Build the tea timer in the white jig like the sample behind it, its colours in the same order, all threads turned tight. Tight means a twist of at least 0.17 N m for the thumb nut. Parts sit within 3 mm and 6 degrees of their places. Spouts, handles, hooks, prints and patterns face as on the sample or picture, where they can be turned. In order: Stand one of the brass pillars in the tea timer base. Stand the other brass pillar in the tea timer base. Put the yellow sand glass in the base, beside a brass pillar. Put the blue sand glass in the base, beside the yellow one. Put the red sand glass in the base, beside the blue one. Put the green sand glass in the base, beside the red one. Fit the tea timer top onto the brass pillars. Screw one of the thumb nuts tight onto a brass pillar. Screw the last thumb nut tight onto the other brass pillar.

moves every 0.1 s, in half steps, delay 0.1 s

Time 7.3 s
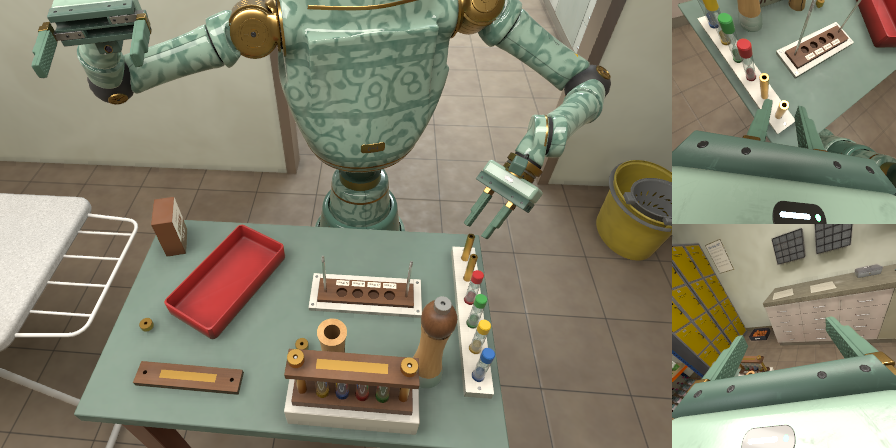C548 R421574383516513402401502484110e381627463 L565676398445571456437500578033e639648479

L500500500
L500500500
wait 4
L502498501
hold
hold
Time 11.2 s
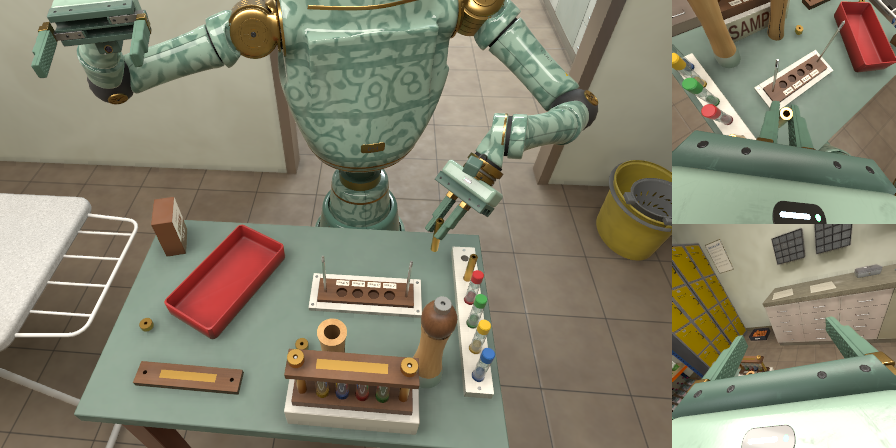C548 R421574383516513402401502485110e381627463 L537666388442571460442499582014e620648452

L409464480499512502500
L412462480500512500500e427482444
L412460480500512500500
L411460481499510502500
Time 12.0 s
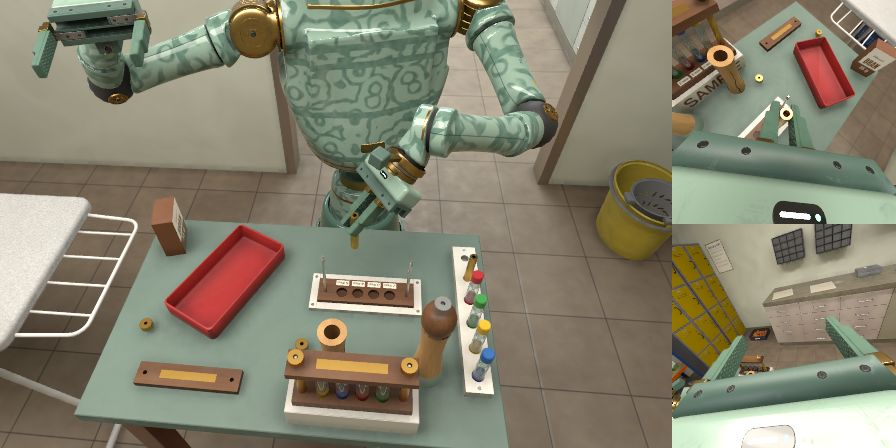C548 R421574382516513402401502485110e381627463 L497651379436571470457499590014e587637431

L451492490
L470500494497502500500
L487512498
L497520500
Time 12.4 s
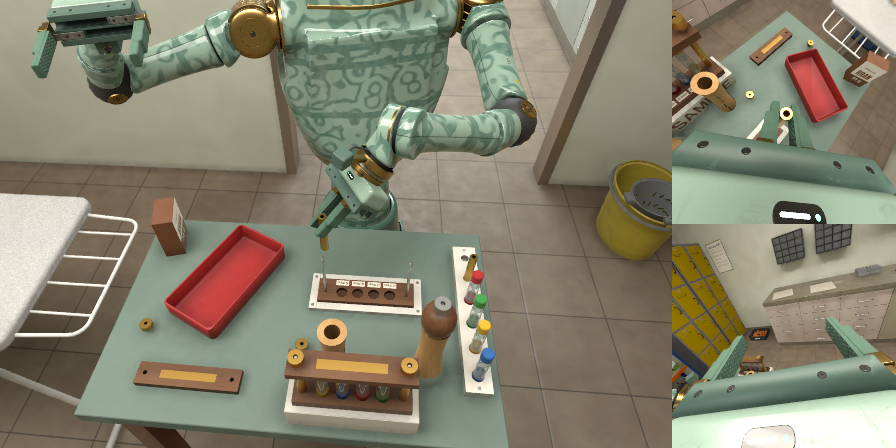C548 R420574383516513402401502484110e381627463 L488649377436571471459500591014e580635430

L500514500
hold
L502500501
hold
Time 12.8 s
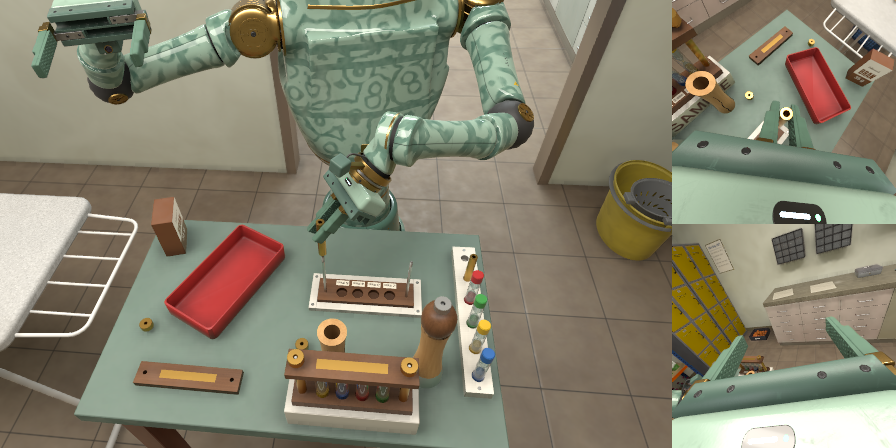C548 R420574383516513402401502484110e381627463 L487652377436571471459500591014e580637430

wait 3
L500500500
L501502498
L500504500
L500506500
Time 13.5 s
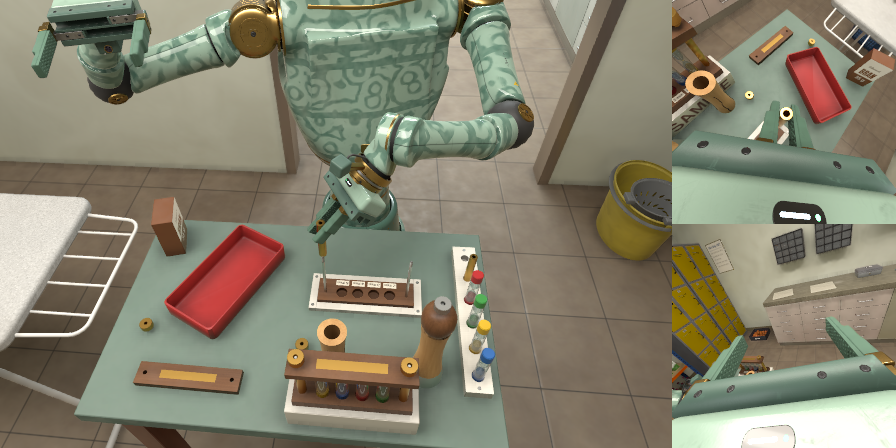C548 R421574383516513402401502484110e381627463 L487653376436571471459500591014e580637430

L500506500
L502506501
L500508503
L500508503
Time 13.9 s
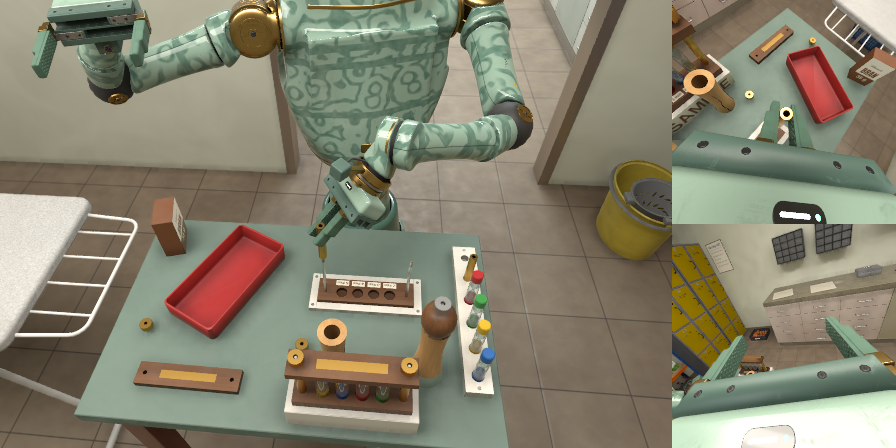C548 R421574383516513402401502484110e381627463 L487655376436571471459500591014e580638431

L502504501
hold
hold
L500524500e495520507
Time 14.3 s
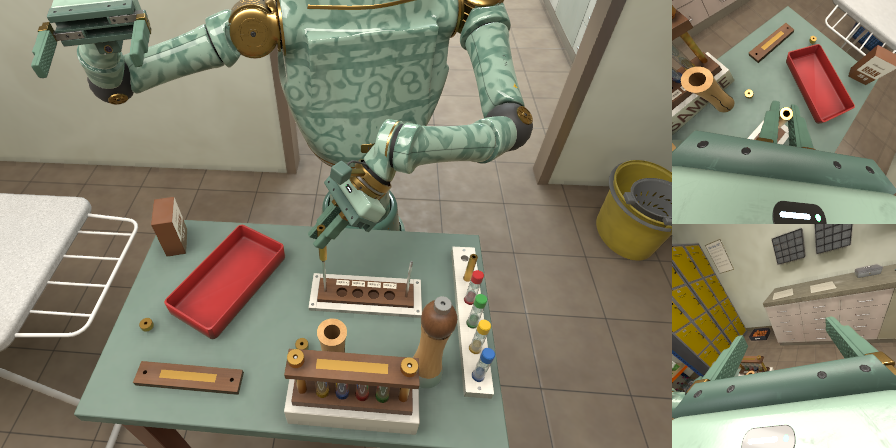C548 R421574383516513402401502484110e381627463 L487656376436571471459500591014e580639431

L500550500
L499564502
L500574500
L502570501
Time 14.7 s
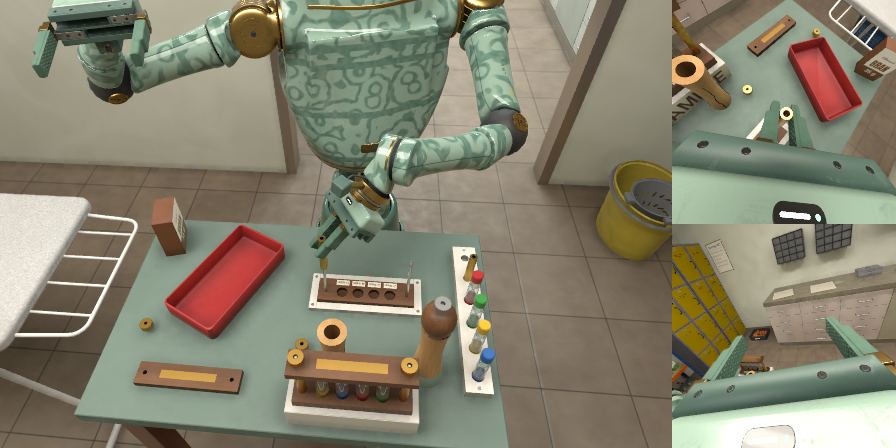C548 R421574383516513402401502484110e381627463 L487665376435571471459500591014e579644433

L500564503500500500500
L502556501
L499544502
L499524502
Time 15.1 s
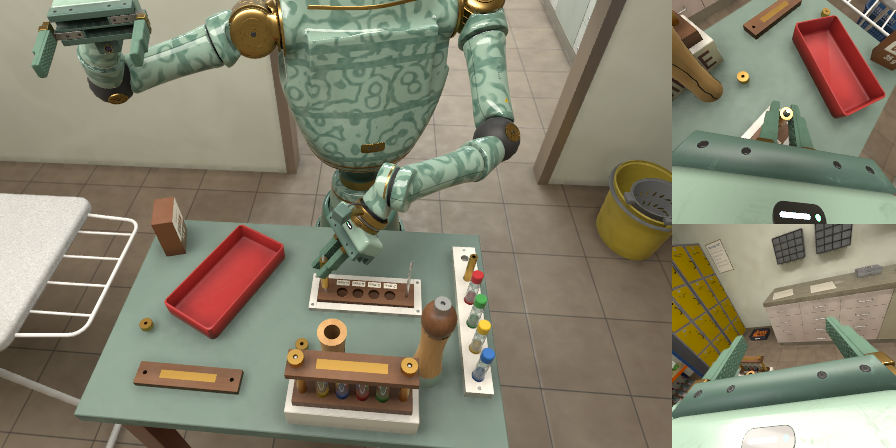C548 R421574383516513402401502484110e381627463 L487681376435571471459500591014e578652437

hold
hold
L502500501500500500516
hold
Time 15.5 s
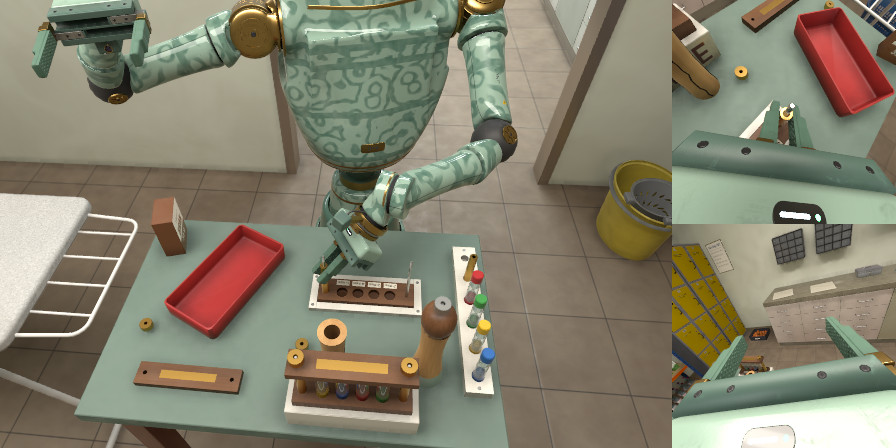C548 R421574383516513402401502484110e381627463 L487683376435571471459500591014e578653438

hold
hold
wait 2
L509480504
L522462511500500500503
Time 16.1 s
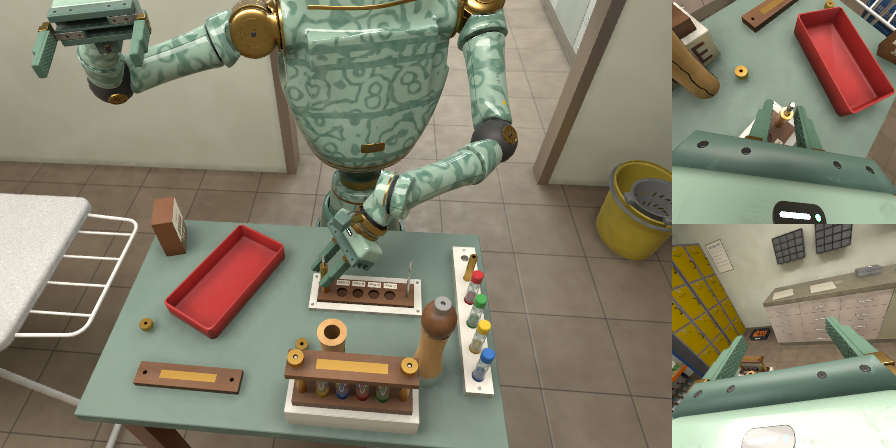C548 R420574382516513402401502484110e381627463 L488681376435571471459500591030e579652437

L540458516500496500500
L558462519502492501500e556500510
L577470522502486501500e571506521
L592478525500482500500e583508529
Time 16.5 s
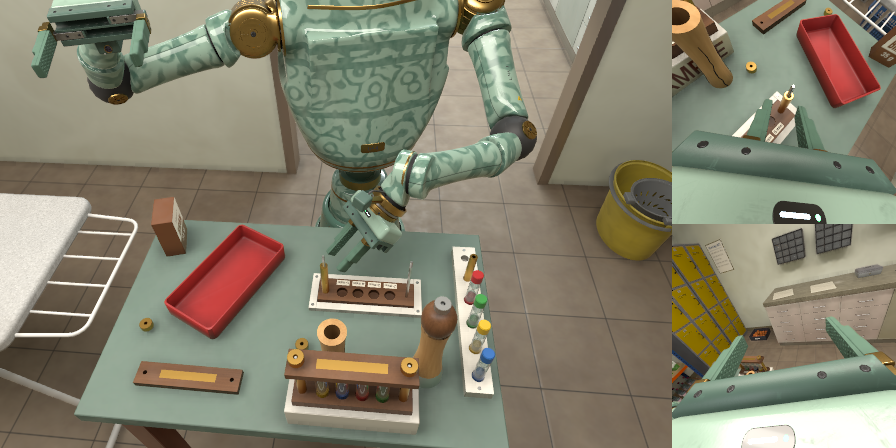C548 R421574383516513402401502484110e381627463 L498674380437571468455499589033e588651438

L600484524500480500500e585508535
L602492522501478498500e581506542
L601496517501476498500
L602498515500476500500
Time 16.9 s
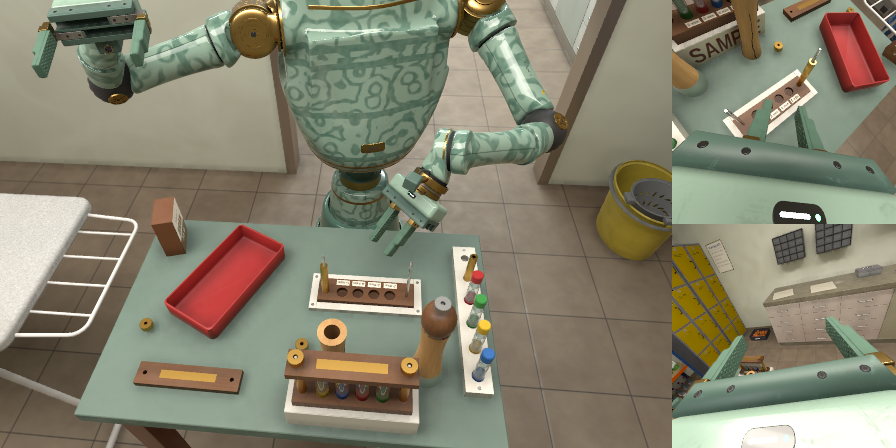C548 R421574383516513402401502484110e381627463 L522671385444571457439500579033e610653448

L603500514500476500500
L604502509500476500500
L604506505502476501500
L604508502501478498500
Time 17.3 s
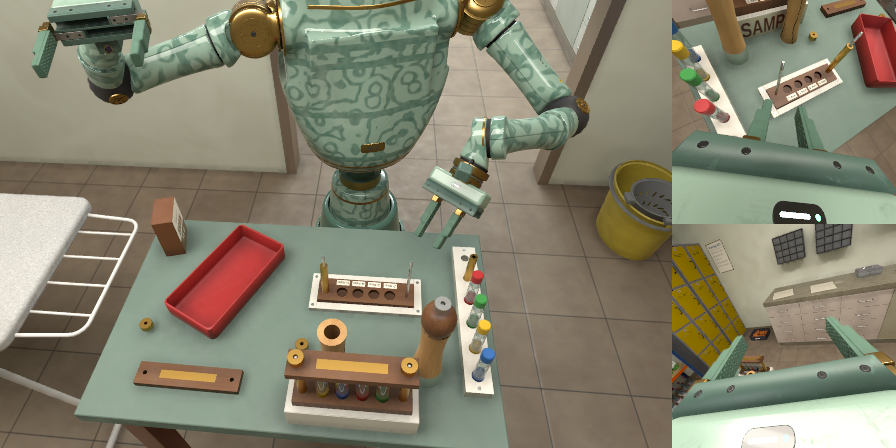C548 R421574383516513402401502484110e381627463 L545671387452570448426499567033e625652461

L593508499501484498500
L578510496500488500500
L558510494500492500500
L536510494500494500500
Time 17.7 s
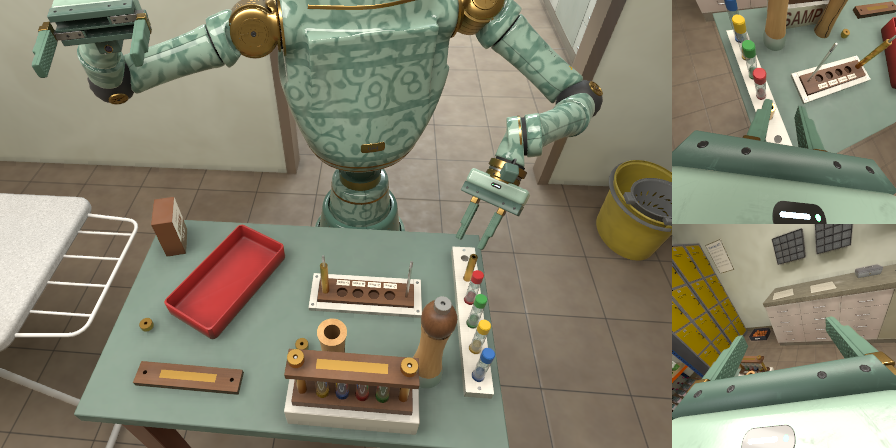C548 R421574383516513402401502484110e381627463 L561673387457571443420499560033e632651469

L515512493
L499514492
L496510495
L498504499
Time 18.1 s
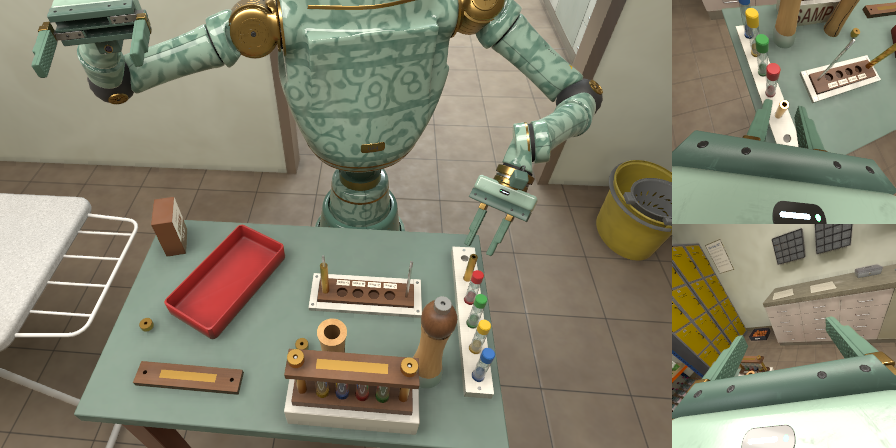C548 R421574383516513402401502484110e381627463 L564676385458571443419499558033e633651471

hold
hold
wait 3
L496512495
L491524489
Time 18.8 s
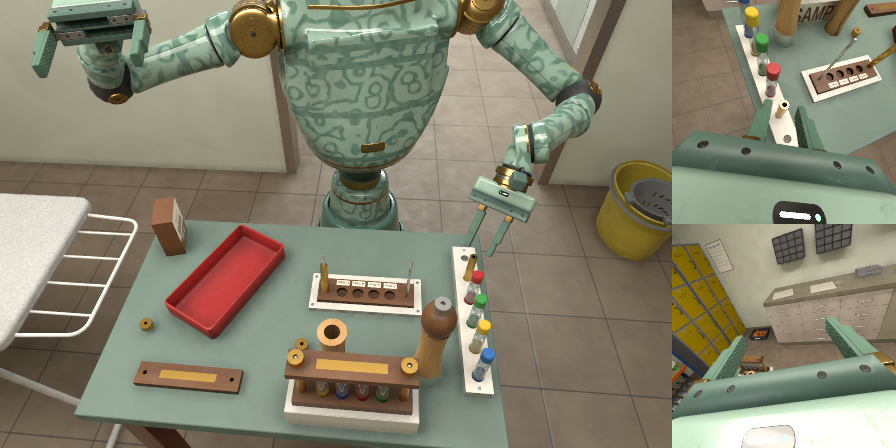C548 R421574383516513402401502484110e381627463 L563677384458571443419499558033e632652470

L488532486
L488534486
L490530486
L492522490
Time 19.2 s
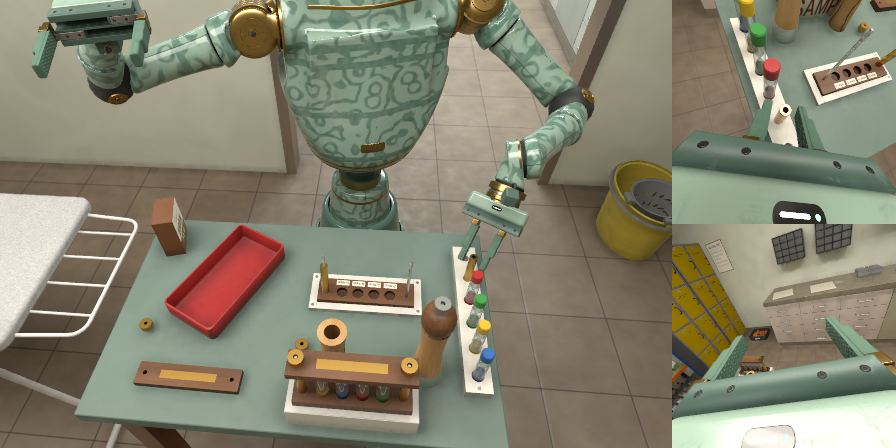C548 R421574383516513402401502484110e381627463 L561684381458571443419499558033e628656469

L495512497
L498502499
hold
hold
L500500500501500498476
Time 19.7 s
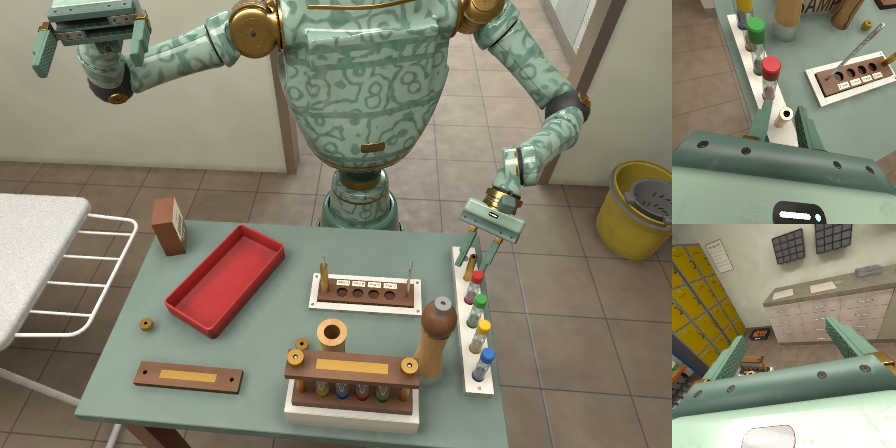C548 R421574383516513402401502484110e381627463 L560686380458571443419499558033e627656468

hold
hold
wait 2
L500498503500500500494
hold
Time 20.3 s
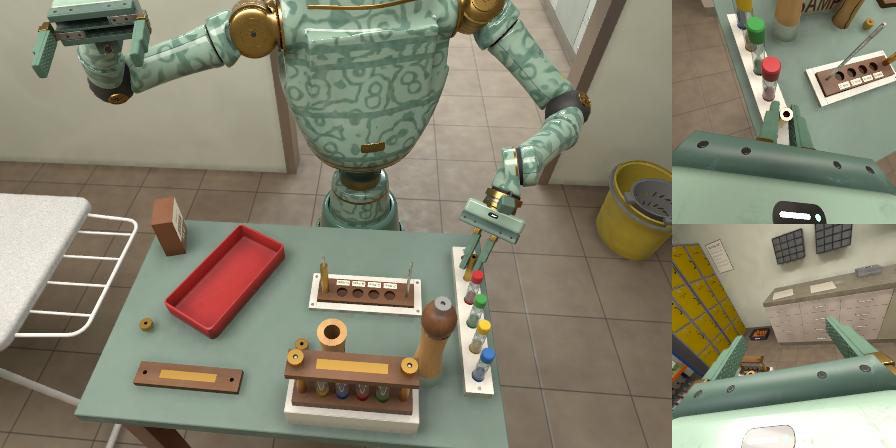C548 R421574383516513402401502484110e381627463 L560686380459571443419499558014e627656468

hold
L500500500
L500496500
L500476500
L498452499499502502500
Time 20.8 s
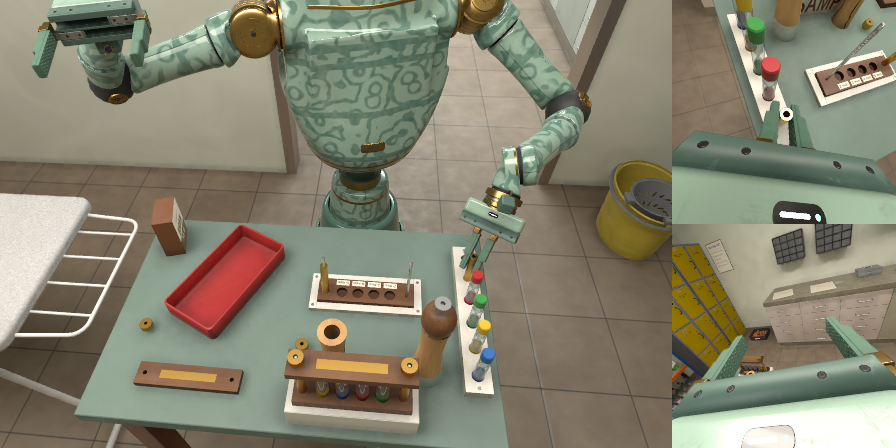C548 R421574383516513402401502484110e381627463 L560685380459571443419499558014e627656468

L483432496500506500500
L467418491500510500500
L446416489500516500500
L432420486500520500500
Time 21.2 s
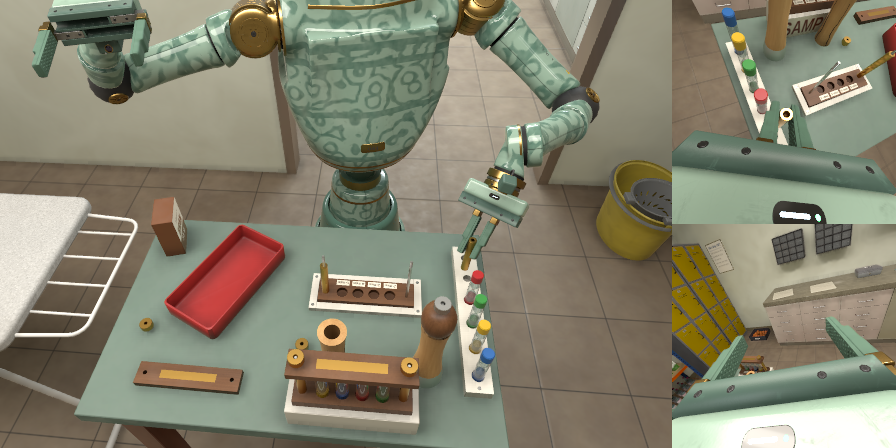C548 R421574383516513402401502484110e381627463 L555669379456571445422499563014e627650462

L421428484500520500500
L418434481500520500500
L422446479500518500500
L432458479500512500500
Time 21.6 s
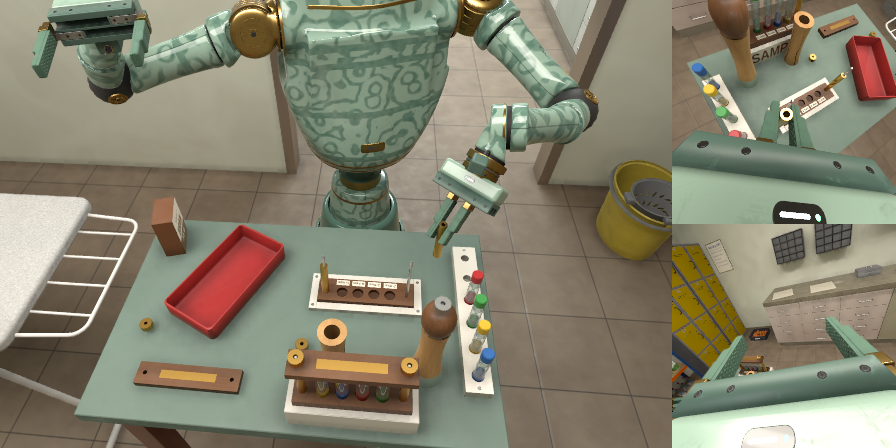C548 R421574383516513402401502485110e381627463 L536653374448572454434499575014e615640444

L449474482500508500500
L469488488
L486506495
L497518500
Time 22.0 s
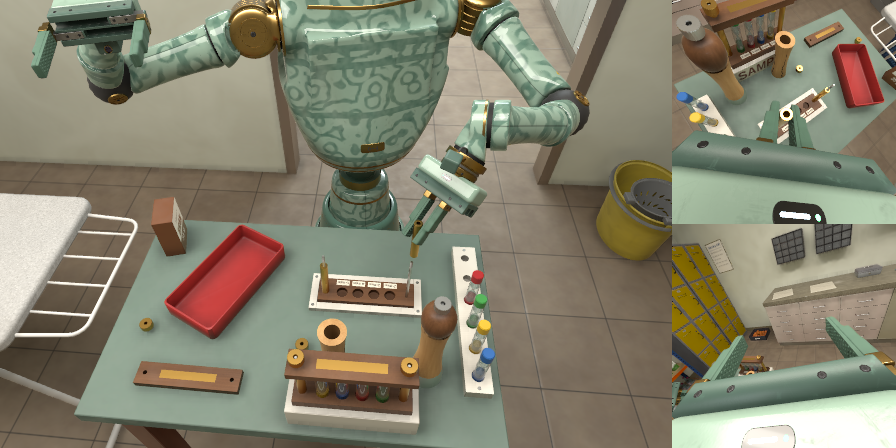C548 R421574383516513402401502484110e381627463 L528651371446572456436499577014e609638439

L502514501
hold
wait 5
L499500502
L497502500
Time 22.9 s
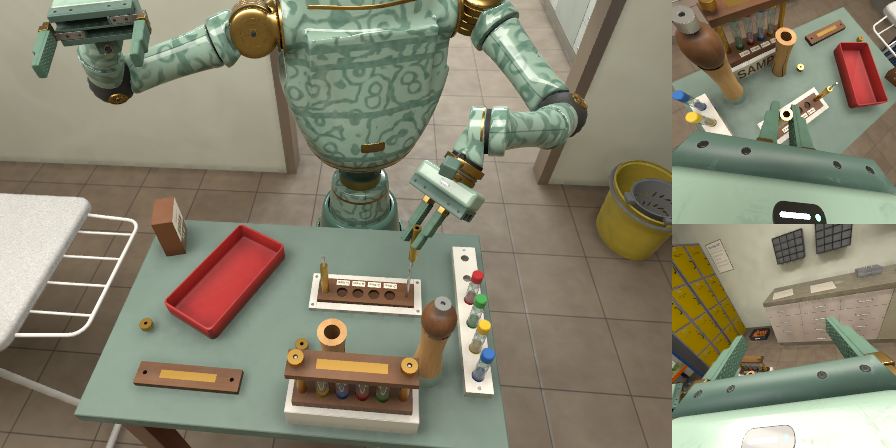C548 R421574383516513402401502484110e381627463 L528653371446572456436499577014e609639440

L498504499499502502500
L500506500
L502506501e498512503
L502506501
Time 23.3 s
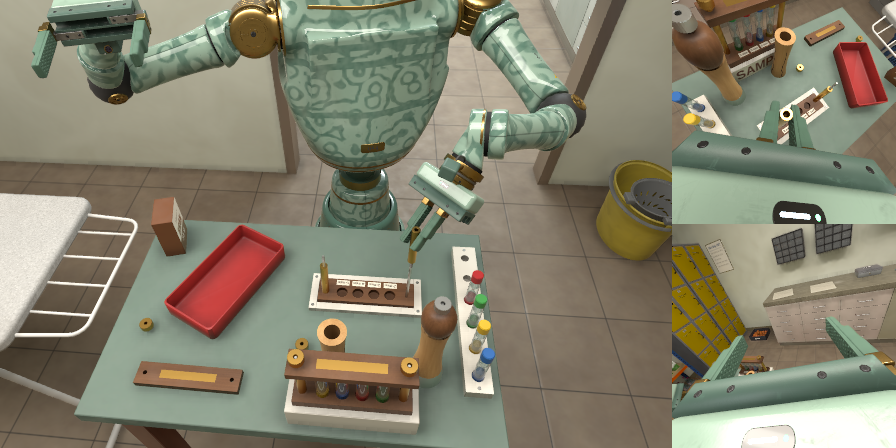C548 R421574383516513402401502484110e381627463 L527654371445571456437499578014e609640440

L499508502
L499506502
L500504503
L502502501
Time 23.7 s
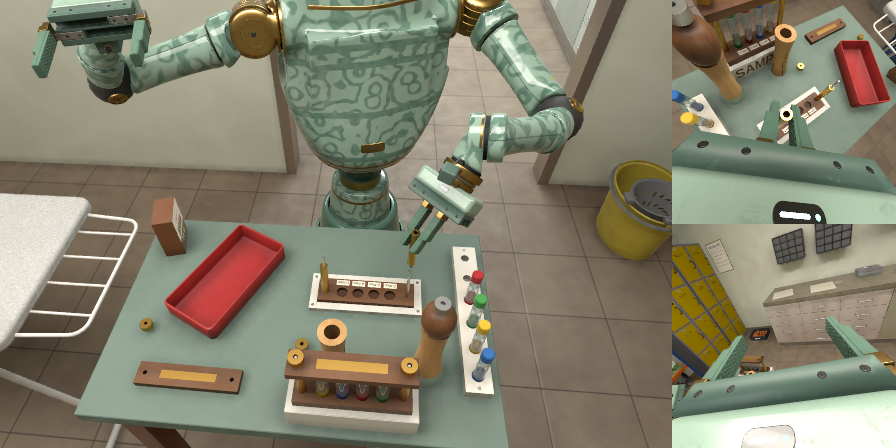C548 R421574383516513402401502484110e381627463 L527655371445571456437499578014e608642441

hold
hold
hold
L499524502
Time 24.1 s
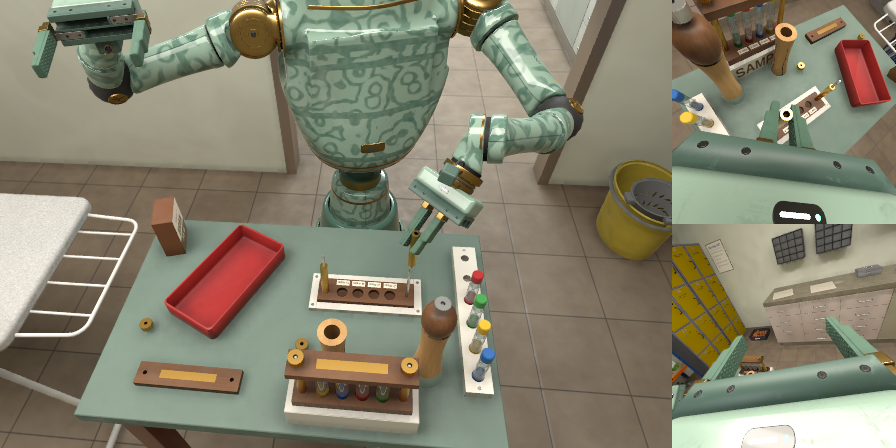C548 R421574383516513402401502484110e381627463 L528656371445571456437499578014e608642441

L499550502
L500564500
L502570501
L500570503
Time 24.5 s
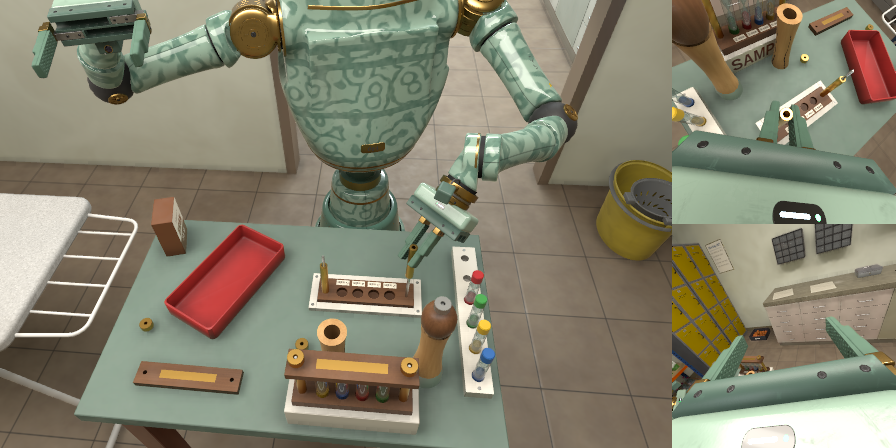C548 R421574383516513402401502484110e381627463 L527667371445571456437499578014e608647443

L502566501
L500556500
L499544502
L499524502
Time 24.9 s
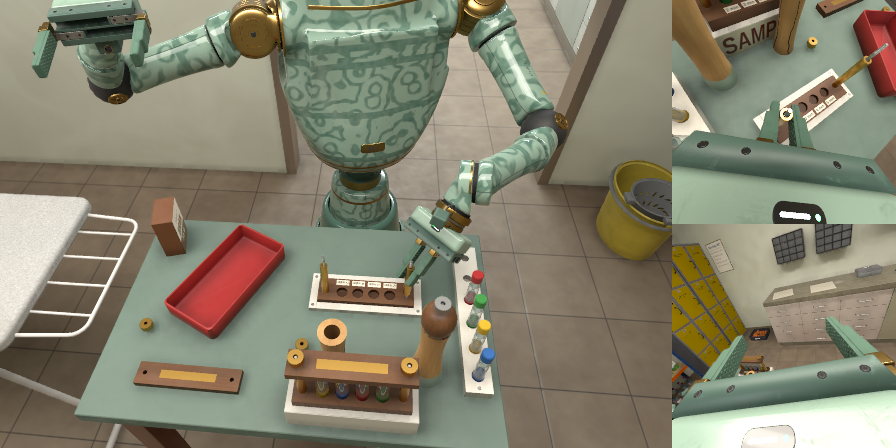C548 R421574383516513402401502484110e381627463 L527682371445571456437499578014e607655448

hold
L502500501
hold
L502500501501500498516
hold
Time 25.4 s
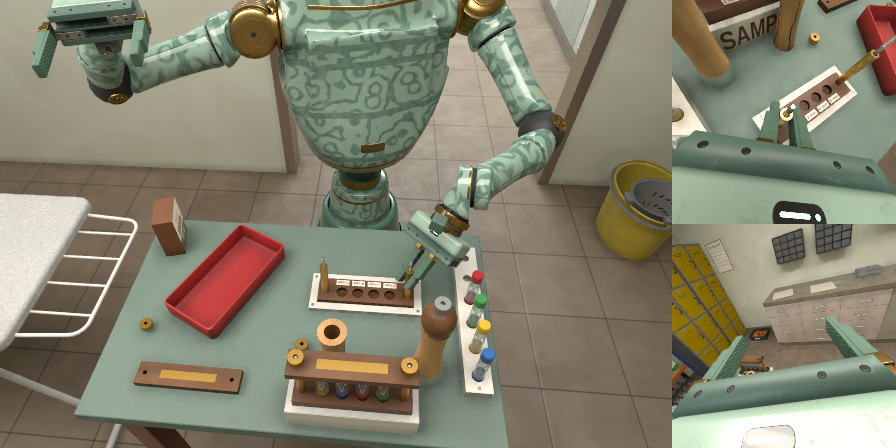C548 R421574383516513402401502484110e381627463 L527683371445571456437499578014e606655448

hold
hold
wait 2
L507480507
L517460514499498502506
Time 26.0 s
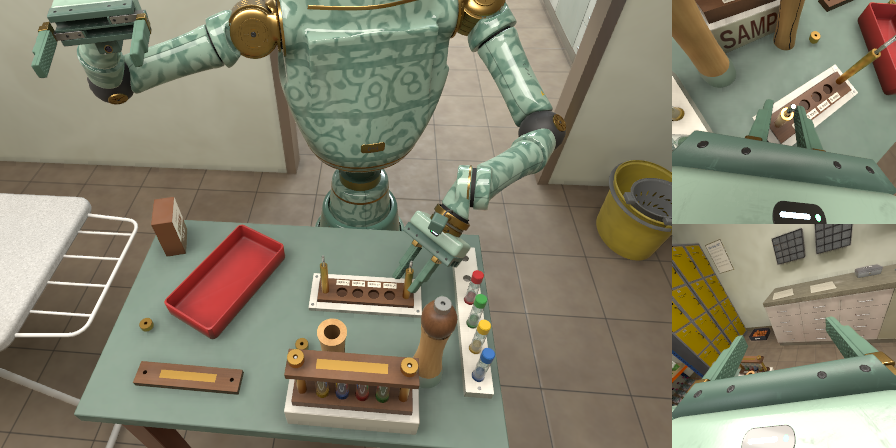C548 R421574383516513402401502484110e381627463 L528683372445572457437499578030e607654448

L531446519499496502500
L541440522500494500500
L551448511500490500500
L558464497500488500500
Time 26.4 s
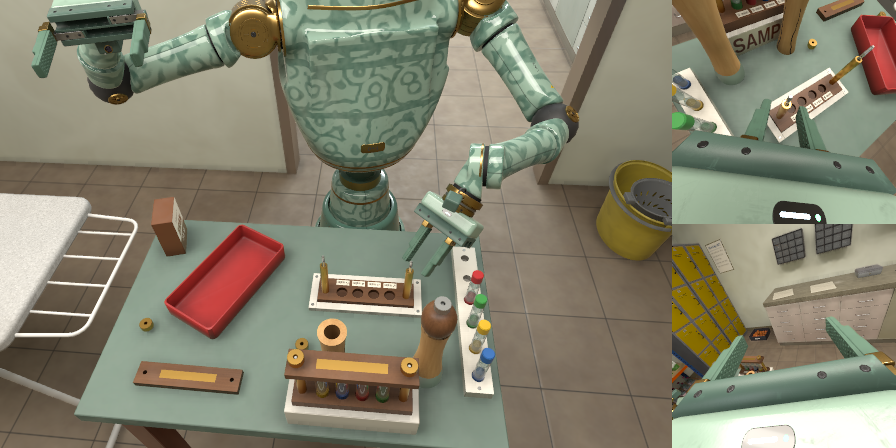C548 R421574383516513402401502484110e381627463 L535671375447571454434500575036e616650450

L567474474500488500500
L575478452500486500500e515486503
L571482437500484500500
L565486428500482500500
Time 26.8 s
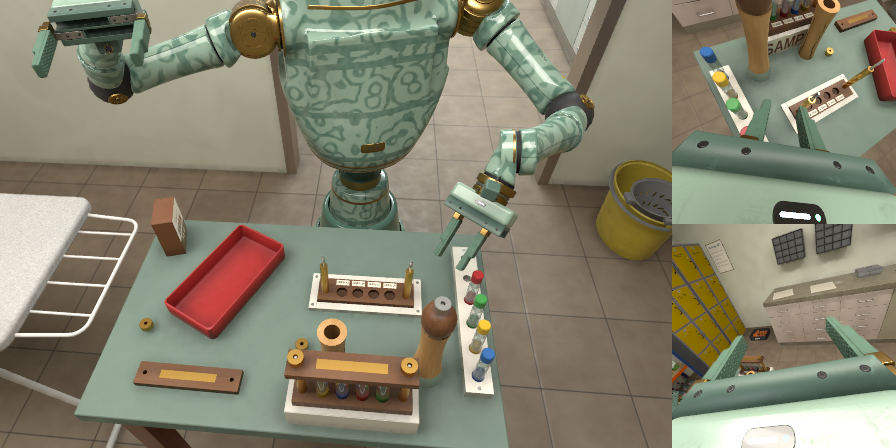C548 R421574383516513402401502484110e381627463 L550665368452571449427499568036e619646451

L554492426500484500500
L539500430500488500500
L522510444498492499500
L509518460498494499500
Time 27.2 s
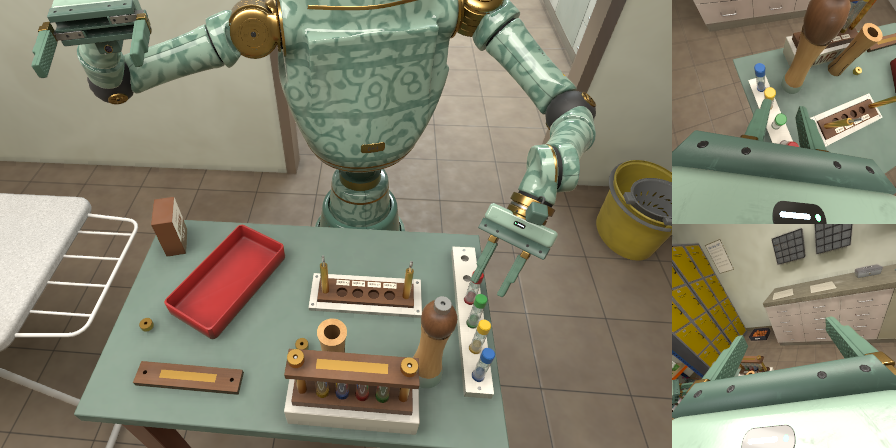C548 R421574383516513402401502484110e381627463 L561664352457571444420499560036e615643445

L500520476
L495518489
L495512497
hold
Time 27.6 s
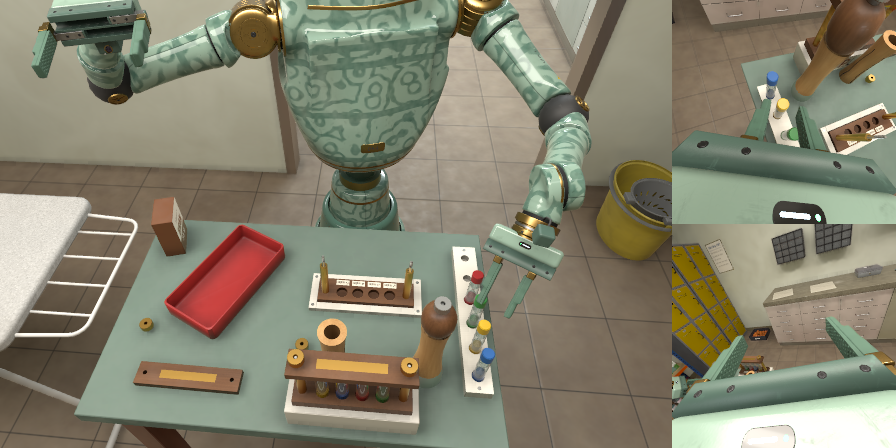C548 R421574383516513402401502484110e381627463 L561668348458571443419499559036e612644444

hold
hold
hold
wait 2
L496512495
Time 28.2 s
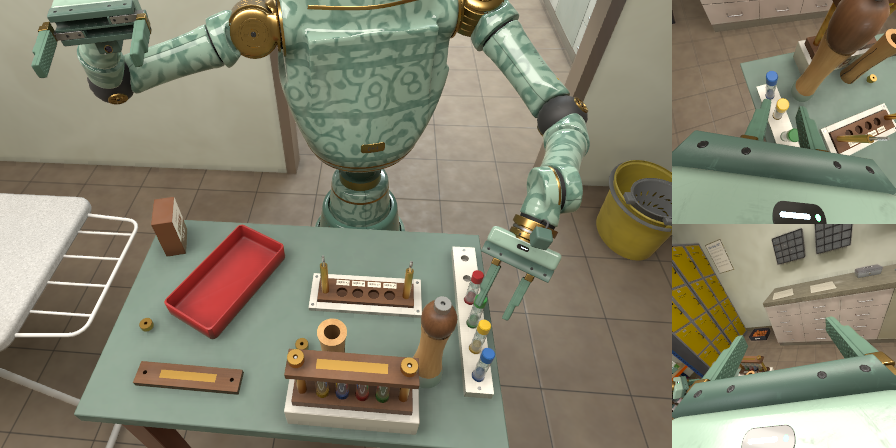C548 R421574383516513402401502484110e381627463 L560669348458571443419500559036e612644444

L492524487
L489530485
L489532485
L490528486
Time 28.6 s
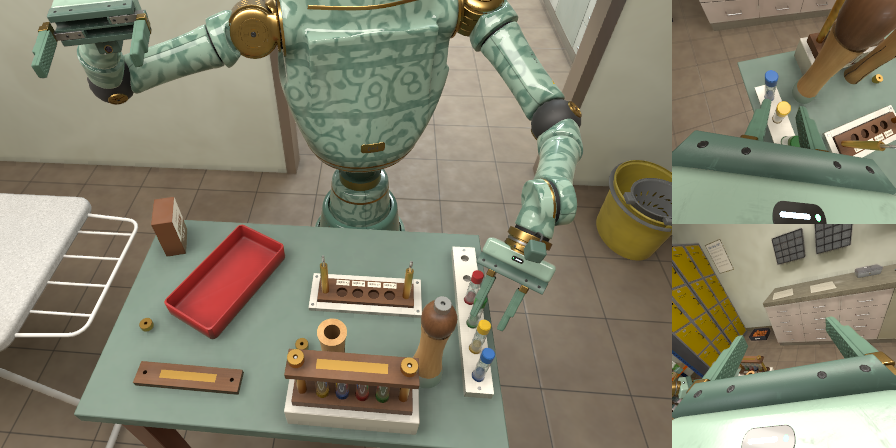C548 R421574382516513402401502484110e381627463 L558675344458571443419499559036e608646442

L492522490
L496512495
hold
hold
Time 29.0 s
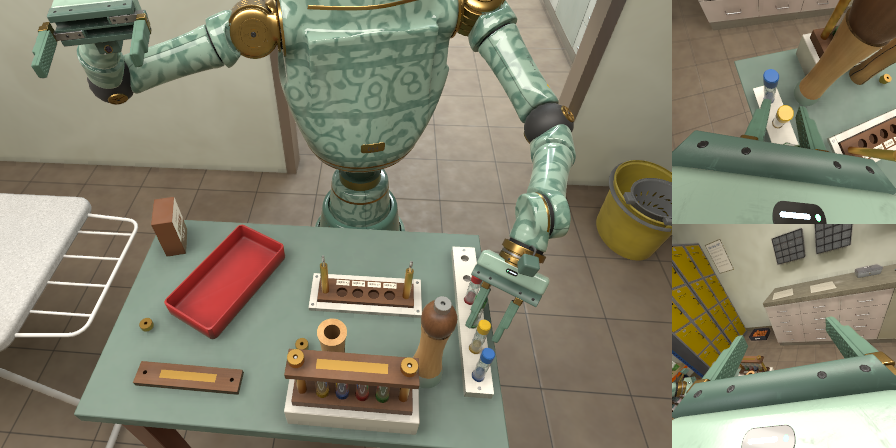C548 R421574383516513402401502484110e381627463 L557678343458571443419499559036e606646442

L500498503500500500480
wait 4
L500500500500500500496
hold
hold
L500476500
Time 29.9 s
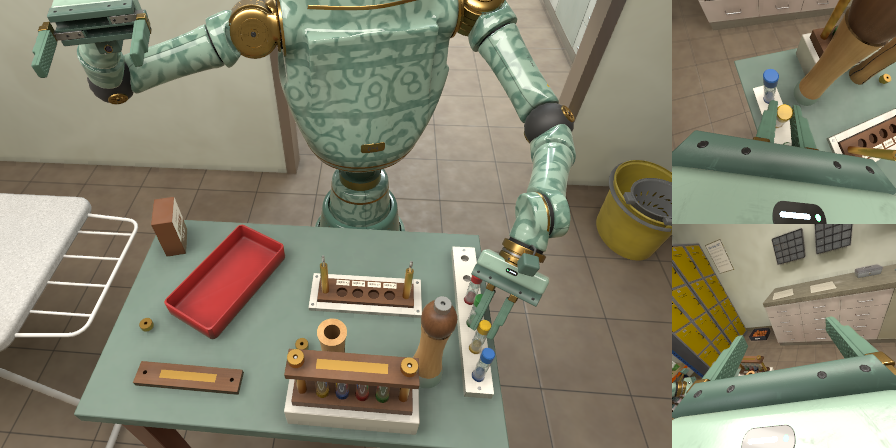C548 R421574383516513402401502484110e381627463 L557678343458571443419499559019e606646442

L497454500
L490454508500502500500
L477468516500506500500
L454480527500510500500
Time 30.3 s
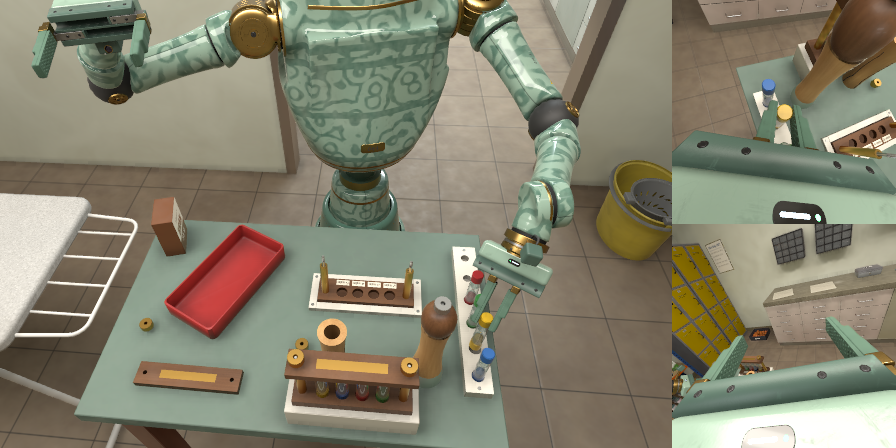C548 R421574383516513402401502484110e381627463 L556671343458571443419499559019e607643441

L432488538500514500500
L419494546500518500500e484514499
L413494547500522500500
L413494547500524500500
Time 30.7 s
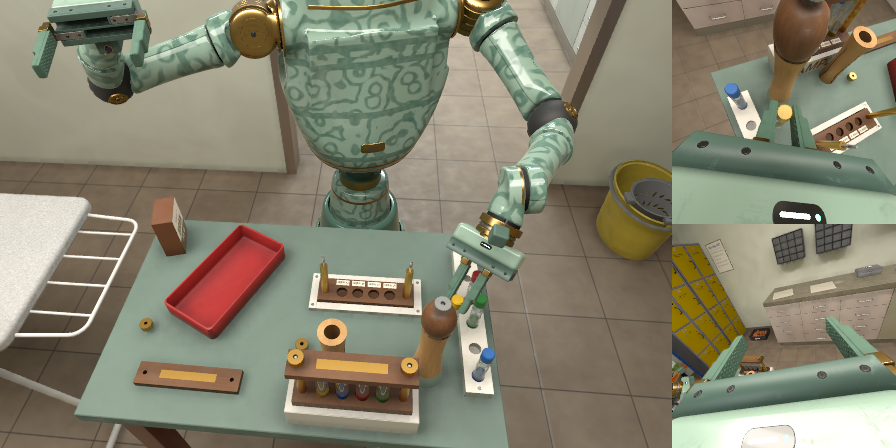C548 R421574383516513402401502484110e381627463 L543668351453571448426500567019e605644440

L415494545500524500500
L415492545500524500500
L415490545500524500500
L415490545500524500500
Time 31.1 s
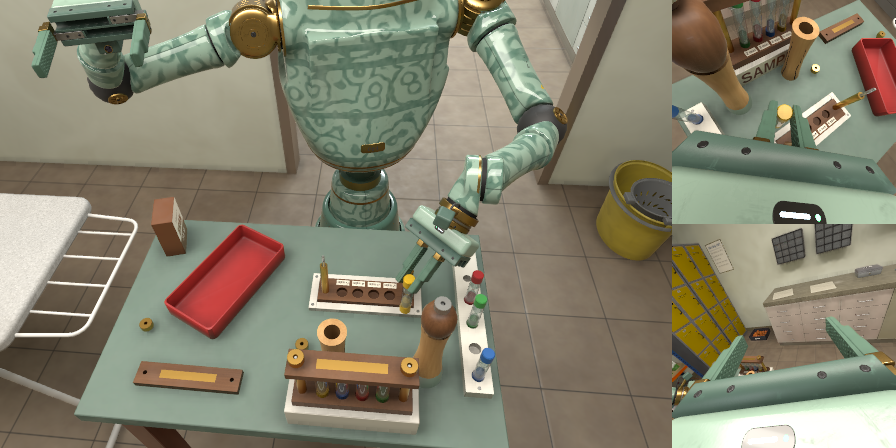C548 R421574383516513402401502484110e381627463 L521667362444571458441500580019e598645438

L415492545500524500500
L420498544499520502500
L427508542500516500500
L445520533500512500500
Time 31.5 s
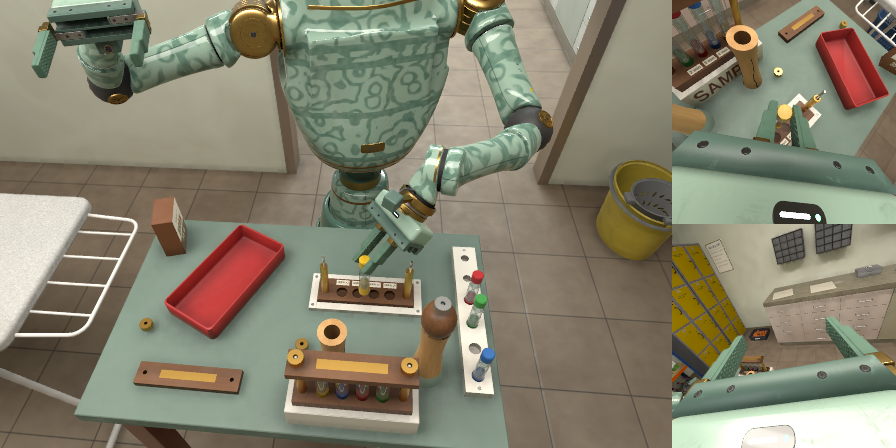C548 R421574383516513402401502484110e381627463 L503666372437571468455501589019e590645435

L468528521500508500500
L486530510
L498526503e493522510
L500516503e497516508
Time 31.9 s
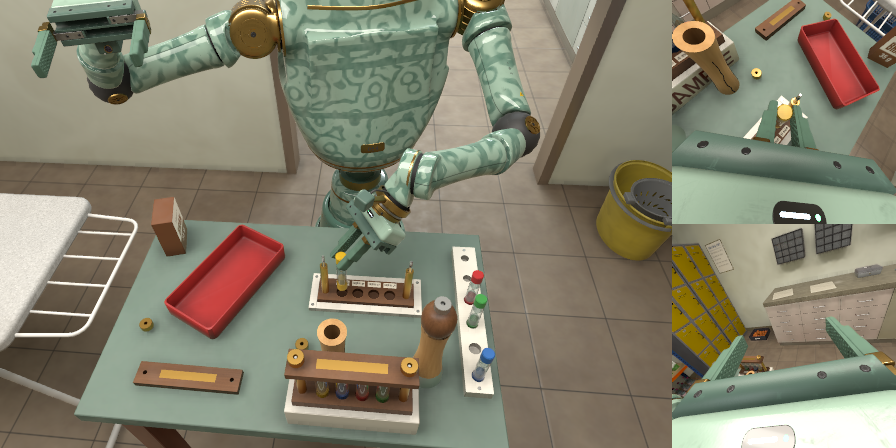C548 R421574383516513402401502484110e381627463 L497672376436571471459501591019e587647436

hold
hold
hold
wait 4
L500502500
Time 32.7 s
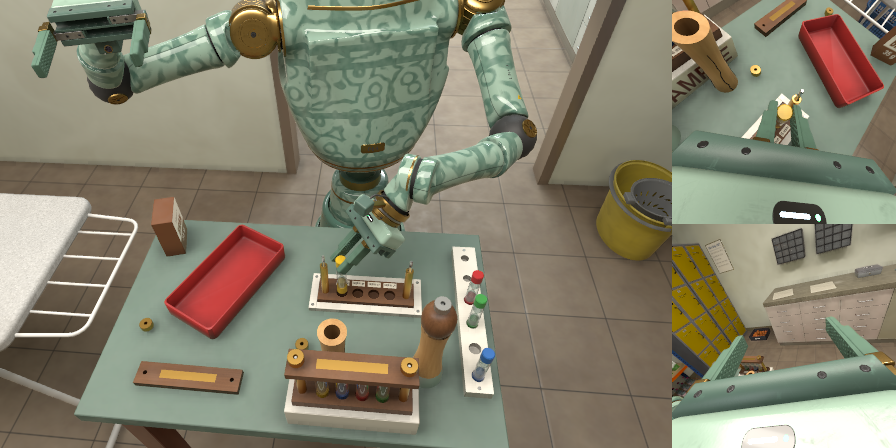C548 R421574383516513402401502484110e381627463 L497674376436571471459501591019e587649437

L500504500
L500506500
L500508500
L502508501
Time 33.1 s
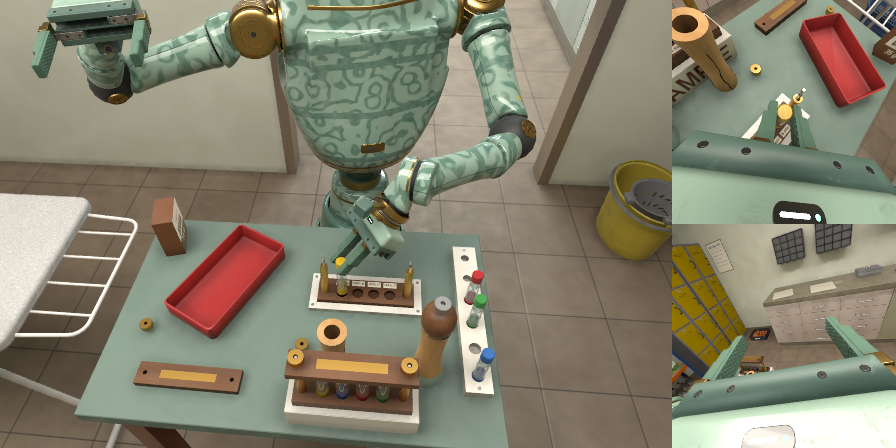C548 R421574383516513402401502484110e381627463 L497675376436571471459501591019e587650437

L502506501
L500506500
L500508500
L500508503
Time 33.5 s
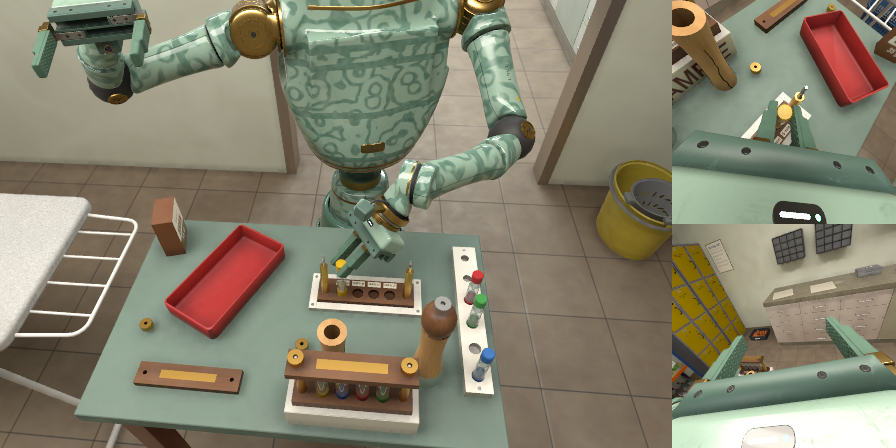C548 R421574383516513402401502484110e381627463 L497677376436571471459501591019e586651437

L500506503
hold
L500500500
hold
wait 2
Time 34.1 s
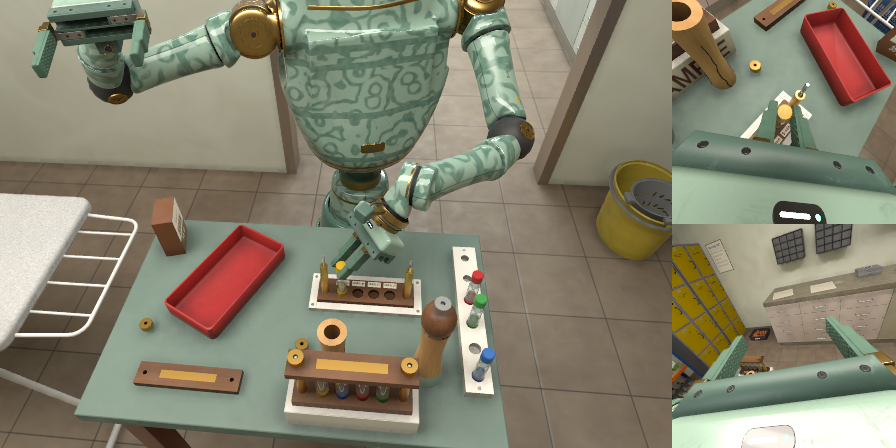C548 R421574383516513402401502484110e381627463 L497678376436571471459501591019e586651438

L500502500
hold
L500500500
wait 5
L500500503500500500514
hold
hold
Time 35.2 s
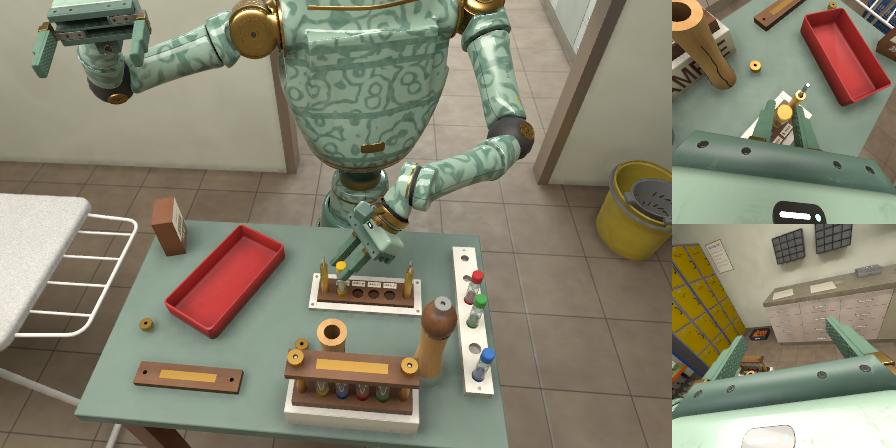C548 R421574383516513402401502484110e381627463 L497678376436571471459500591033e586651438

hold
hold
L500498500
hold
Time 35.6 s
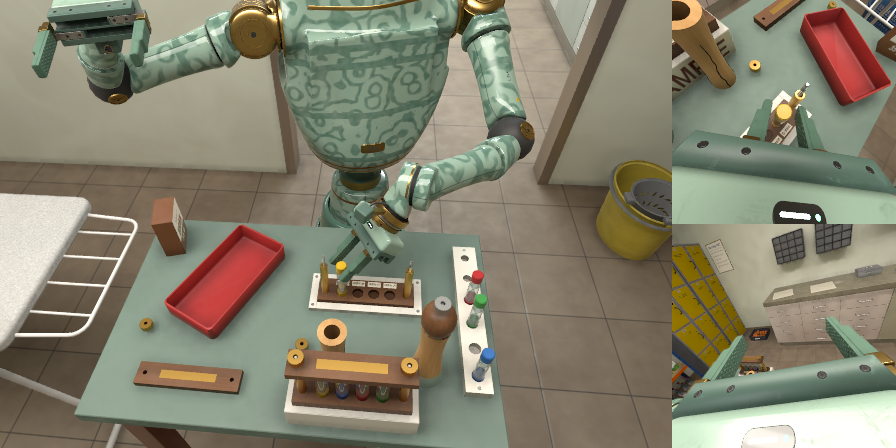C548 R421574383516513402401502484110e381627463 L497678376436571471459501591033e586651438

hold
L511480505
L523462509500498500503
L539454500500494500500
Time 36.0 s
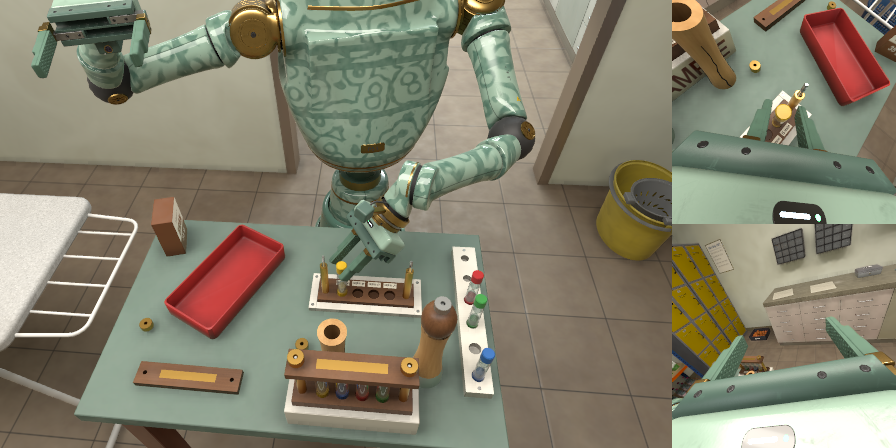C548 R420574382516513402401502484110e381627463 L497676376436571471459501591033e588651438

L551454487500488500500
L565462467501480498500
L577470454501474498500
L581478447503470500500
